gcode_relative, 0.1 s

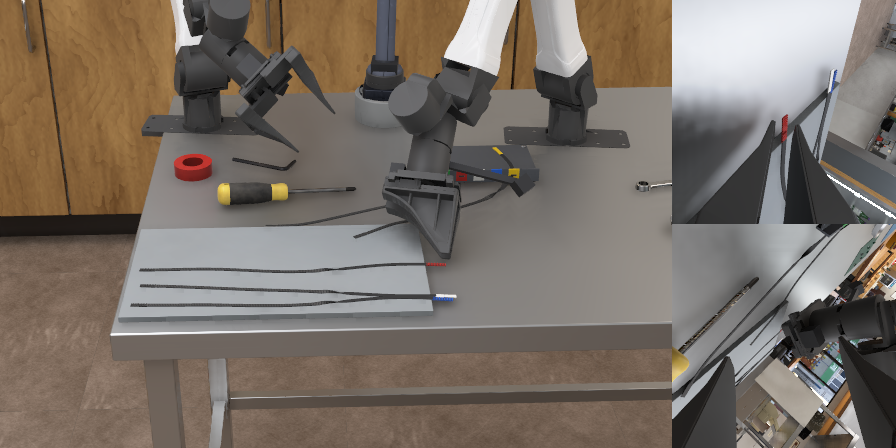R 253 -93 81, 46 75 -47, -42 65 63, 75. L 474 112 13, 81 -12 -58, 57 -10 82, 14. Camera 1754 105 754, -87 -9 -48, -10 99 -1

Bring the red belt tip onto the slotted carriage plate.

T2 G91 G1 X2.9 Y-0.1 Z-2.2
